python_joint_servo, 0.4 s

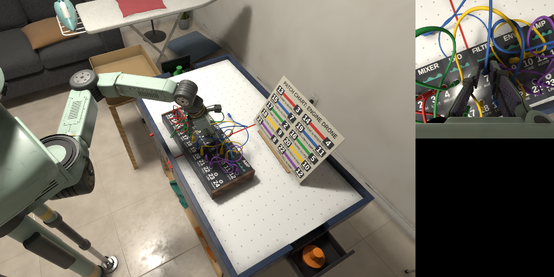R joints -54 92 84 119 95 75 -26, 717 -101 852, 28 -24 -93, -65 -76 1, 21. Torso joints 615. Base. Camera 201 -526 1660, 47 41 -78, 66 -75 0
arm.servo_j([-0.940, 1.601, 1.461, 2.076, 1.650, 1.307, -0.454])
arm.gripper.move(0.021)
torso.move(0.615)
base.move(0.000, 0.000, 0.000)

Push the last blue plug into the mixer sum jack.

arm.servo_j([-0.925, 1.723, 1.305, 2.015, 1.457, 1.435, -0.430])
